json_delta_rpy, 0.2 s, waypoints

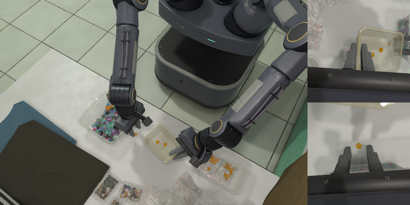R 644 -1 42, 0 12 -99, 100 1 0, 28. L 662 180 90, 32 -50 -80, -17 -86 47, 7. Camera 961 305 968, -42 -29 -86, -55 83 -1

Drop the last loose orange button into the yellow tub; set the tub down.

{"right": {"position": {"x": -1.4, "y": 1.4, "z": -14.9}}, "left": {"grip": 0.05}}
